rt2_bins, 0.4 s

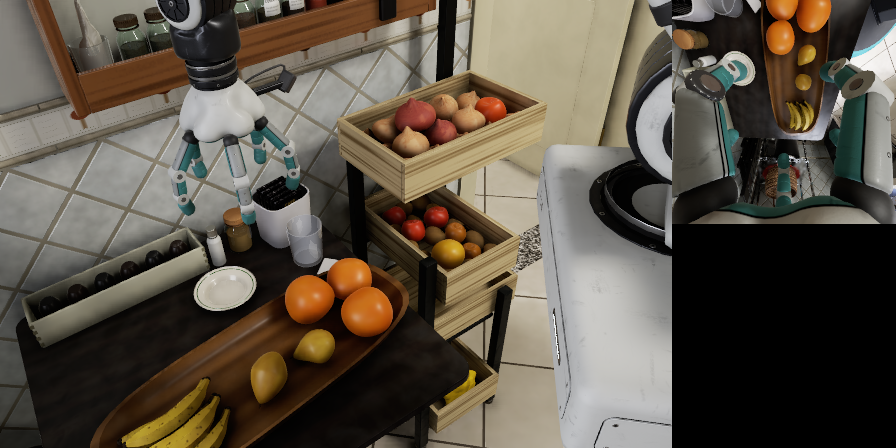R 549 -131 1085, 0 0 -100, 9 100 0, 131, tips 0 -75 147, 70 -23 147, 43 59 147, -43 59 147, -70 -23 147. Camera 252 453 1503, 21 -76 -62, -97 -21 -7

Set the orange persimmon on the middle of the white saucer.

0 88 66 126 129 127 108 89 128 136 128 118 131 128 121 120 128 135 120 128 138 131 128
